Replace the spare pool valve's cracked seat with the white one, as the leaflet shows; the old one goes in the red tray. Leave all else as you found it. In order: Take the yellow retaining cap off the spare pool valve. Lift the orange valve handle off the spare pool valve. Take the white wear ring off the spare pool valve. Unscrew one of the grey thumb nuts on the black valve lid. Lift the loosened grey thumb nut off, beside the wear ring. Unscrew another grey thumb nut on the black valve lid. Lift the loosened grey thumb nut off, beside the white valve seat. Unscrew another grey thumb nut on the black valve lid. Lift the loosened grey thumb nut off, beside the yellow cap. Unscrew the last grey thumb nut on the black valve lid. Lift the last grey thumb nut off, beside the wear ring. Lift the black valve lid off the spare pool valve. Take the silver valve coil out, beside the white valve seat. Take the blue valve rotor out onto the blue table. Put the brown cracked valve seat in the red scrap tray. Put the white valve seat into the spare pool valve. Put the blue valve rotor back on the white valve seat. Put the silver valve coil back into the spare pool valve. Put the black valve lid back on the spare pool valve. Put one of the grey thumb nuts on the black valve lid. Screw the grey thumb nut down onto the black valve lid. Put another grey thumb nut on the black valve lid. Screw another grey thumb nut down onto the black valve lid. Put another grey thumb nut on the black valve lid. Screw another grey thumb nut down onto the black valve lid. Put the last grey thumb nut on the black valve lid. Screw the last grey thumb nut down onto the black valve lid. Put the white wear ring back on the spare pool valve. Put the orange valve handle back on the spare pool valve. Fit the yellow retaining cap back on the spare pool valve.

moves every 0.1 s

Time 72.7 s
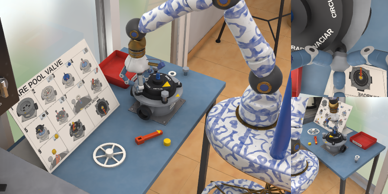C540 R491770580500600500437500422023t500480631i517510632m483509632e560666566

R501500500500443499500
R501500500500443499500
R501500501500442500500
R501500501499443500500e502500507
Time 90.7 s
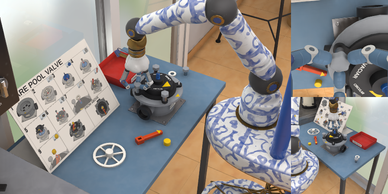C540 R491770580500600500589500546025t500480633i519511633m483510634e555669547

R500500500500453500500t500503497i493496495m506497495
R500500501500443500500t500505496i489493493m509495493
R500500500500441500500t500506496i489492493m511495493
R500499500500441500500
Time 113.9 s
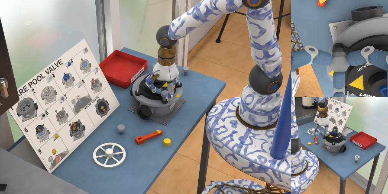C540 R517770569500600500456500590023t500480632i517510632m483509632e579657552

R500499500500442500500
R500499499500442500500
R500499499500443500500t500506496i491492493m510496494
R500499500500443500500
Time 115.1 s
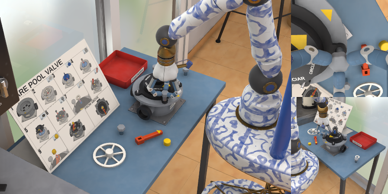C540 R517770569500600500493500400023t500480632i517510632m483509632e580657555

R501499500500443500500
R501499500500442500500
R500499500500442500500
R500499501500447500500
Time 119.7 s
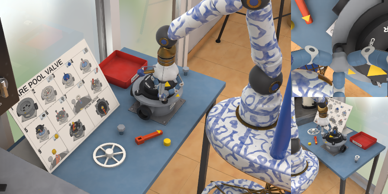C540 R517770569500600500519500598023t500480632i517511632m483509632e579658550

R500499500499441500500
R500499500500442500500
R500499500500441500500
R500499500500441500500
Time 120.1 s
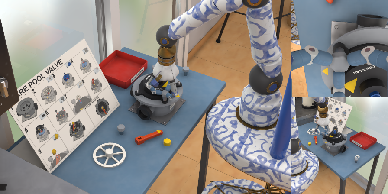C540 R517770569500600500436500577023t500480632i517511632m483509632e580657553

R500499499500441500500
R500499499500441500500
R500499499500441500500e499500500
R500499499500441500500
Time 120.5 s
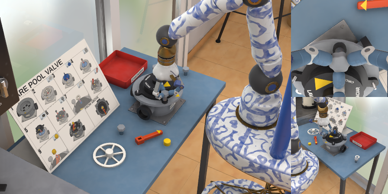C540 R517770569500600500400500498023t500480632i517511632m483509632e580657554

R500499499500441499500
R500499499500441499500
R500499499500441500500
R501499500500441500500
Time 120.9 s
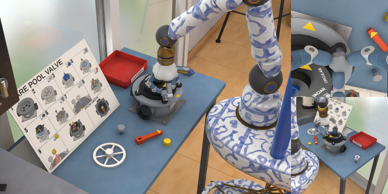C540 R517770569500600500439500421023t500480632i517510632m483508632e580657555

R501499500500440500500
R501499500500441500500
R501499500500442500500
R501499500500442500500
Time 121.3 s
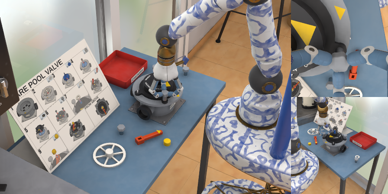C540 R517770569500600500522500402023t500480632i517510632m483508632e580657556

R501499500500441500500
R501499500500441500500
R500499500500445500500
R500499500500465500500
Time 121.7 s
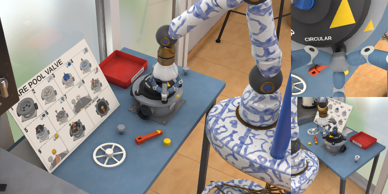C540 R517770569500600500587500450023t500480632i517510632m483508632e580657557

hold
Ri490495494m511497494
hold
R500499501500500500500
hold
Rt500503498i495497497m506498497
R501499500500501500500t500499500i500499500m501500500
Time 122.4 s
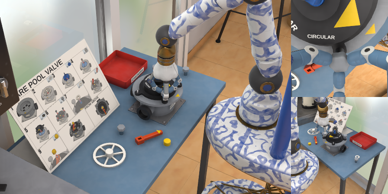C540 R517770569500600500589500454023t500480632i517511632m483509632e580657558

Ri501500500m499500500
R500500500500501500500t500498500i501501500m499501500
R500500501500515500500t500498500i502501500m498501500
R500500501500538500500t500497500i502501500m498502500
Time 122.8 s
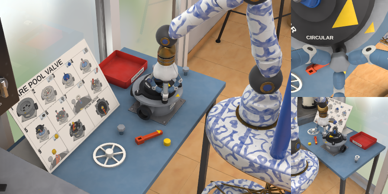C540 R517770569500600500584500445028t500478632i519511633m481510633e580657557

R500500500500553500500i502501500m497502500
R500500499500558500500m498501499
R500500500500558500500i501501500m498501499e499500494
R500500500500558500500i501501500m499501500
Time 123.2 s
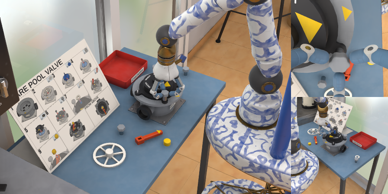C540 R517770569500600500515500401033t500475632i521512633m479512632e580657556

R500500500500558500500
R500499500500559500500i501500500
R500499500500559500500t500499500
R500500500500559500500
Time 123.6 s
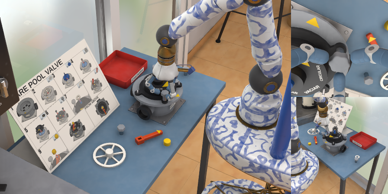C540 R517769569500600500434500425034t500475632i522513633m478512632e580657555

R500500500500559500500
R500500500500559500500
R500500500500557500500
R500500500500559500500
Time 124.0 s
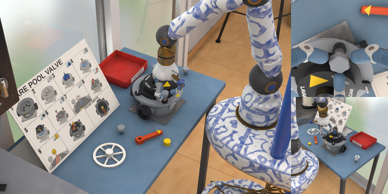C540 R517770569500600500400500505035t500474632i522513633m478512633e580657554

R500499500500558500500
R500499500500558500500
R500500500500558500500e499501493
R500500500500559500500
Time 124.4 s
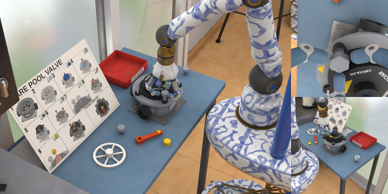C540 R517770569500600500440500580035t500474632i522513633m478512633e579657552

R500500500500559500500
R501500500500558500500
R500500500501558500500
R500500500501558500500
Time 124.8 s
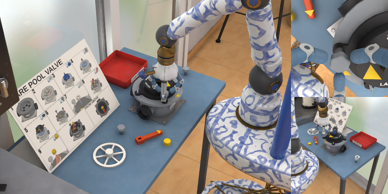C540 R517770569500600500524500597035t500474632i522513633m478512633e579658550

R500499500500558501500
R500499500500558501500
R500500500500546500500t500505501i496497500m504498500e498501492
R500500500500523500500
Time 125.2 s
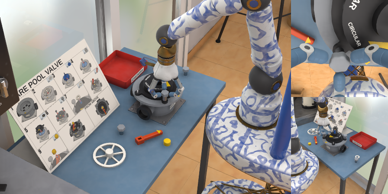C540 R517770569500600500587500550033t500475632i521512633m479512633e579658548

Rt500505500i496498500m504498500
Rt500504500i495498500m504498500
R500500500500486500500t500498500i500500499m504498500
R500500500500463500500t500500499i497498498m503498498
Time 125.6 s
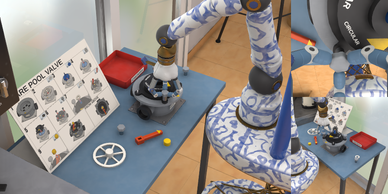C540 R517769569500600500586500551025t500479633i518511633m482510633e579658548

R500500500500447500500t500504497i493495495m507497495
R500500500500442500500t500507496i489493493m510495493
R500500500500441500500t500507496i489493493m510495493
R500499500500441500500
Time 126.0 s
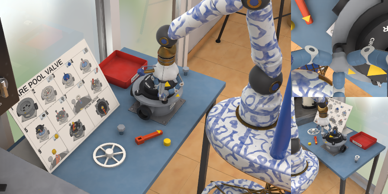C540 R517770569500600500519500598023t500480632i517510632m483509632e579658551

R500499500500441500500
R500499500500441500500
R500499500500441500500
R500499500500440500500
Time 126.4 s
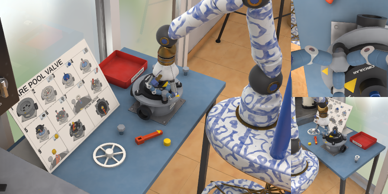C540 R517770569500600500436500577023t500480632i517510632m483509632e580657553

R500499500500441500500
R500499499500442499500
R500499499500442500500
R500499500500441500500
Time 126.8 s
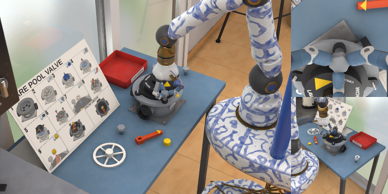C540 R517770569500600500400500498023t500480632i517510632m483508632e580657554

R500499500500441500500
R500499500500440500500
R501499500500441500500
R501499500500442500500
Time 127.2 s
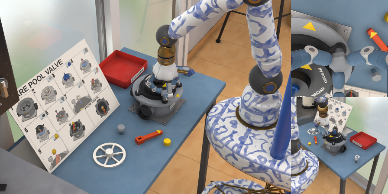C540 R517770569500600500438500421023t500480632i517510632m483508632e580657556

R500499500500441500500
R500499500500441500500
R501499500500441500500i490494493m511497494
R501499500500441500500e501499498
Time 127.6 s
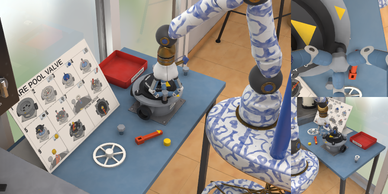C540 R517770569500600500522500403023t500480632i517510632m483508632e580657557

R500499500500441500500
R500499500500441500500
R500499500500454500500
R500499500500478500500
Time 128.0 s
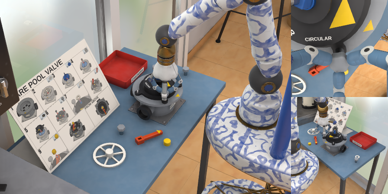C540 R517769569500600500586500450023t500480632i517510632m483509632e580657557

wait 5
R500498500
hold
hold
Rt500503498i494497496m505498497
R500499501500501500500t500499500i499500500m501500500
